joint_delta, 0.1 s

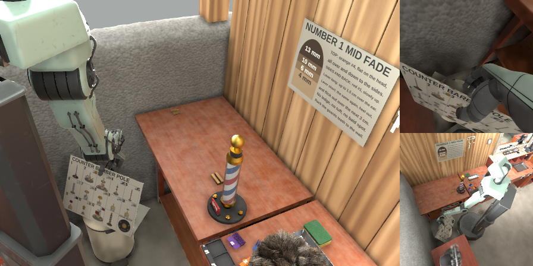R joints -37 19 42 9 -49 32, 426 348 643, -52 18 -84, 86 13 -50, 53, tips 19 20 149, 31 92 150, 8 92 150, -13 48 80. Torso joints 744. Base. Camera -323 -575 1836, 68 37 -64, 51 -86 5

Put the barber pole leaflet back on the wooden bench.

R500500500500500500492t500504500i500495500m500495500r500500500 B500500500
